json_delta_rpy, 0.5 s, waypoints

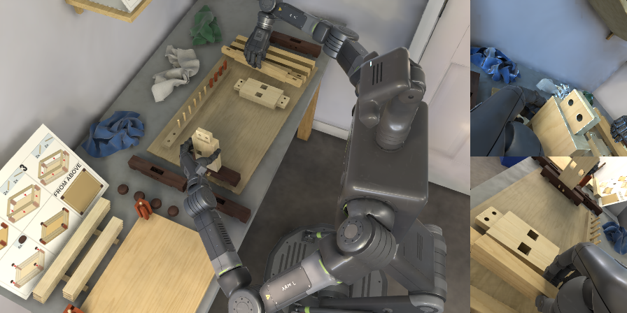R 420 -555 81, 0 0 -100, 26 96 0, 15, tips 16 32 124, 21 62 126, 4 61 125, -13 61 121, -28 59 109. L 492 -78 158, -24 -93 -27, -97 25 -1, 74, tips 16 -3 124, 21 -92 126, 5 -92 125, -12 -92 122, -28 -90 109. Base. Camera 183 617 1223, 16 -53 -83, -97 -25 -3

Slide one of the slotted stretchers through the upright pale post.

{"right": {"position": {"x": -50.6, "y": 34.7, "z": 59.9}, "rotation": {"roll": 0.0, "pitch": -0.3, "yaw": -12.1}, "grip": 0.00, "thumb": {"thumb_x": -1.3, "thumb_y": 19.1, "thumb_z": -6.2}, "index": {"index_x": -0.5, "index_y": -10.9, "index_z": -3.4}, "middle": {"middle_x": 0.3, "middle_y": -5.6, "middle_z": -2.2}, "ring": {"ring_x": 0.2, "ring_y": -2.4, "ring_z": -0.9}, "little": {"little_x": 0.1, "little_y": -0.1, "little_z": 0.0}}, "left": {"position": {"x": -1.6, "y": -0.4, "z": -4.5}, "rotation": {"roll": 0.4, "pitch": 0.2, "yaw": -0.2}, "grip": 0.62, "thumb": {"thumb_x": -4.4, "thumb_y": -32.8, "thumb_z": -3.7}, "index": {"index_x": -1.3, "index_y": 18.8, "index_z": 0.0}, "middle": {"middle_x": -0.7, "middle_y": 9.6, "middle_z": -1.1}, "ring": {"ring_x": 0.2, "ring_y": 4.1, "ring_z": 0.2}}, "base": {"forward": 0.1, "left": -0.3, "turn_left": 0.0}}
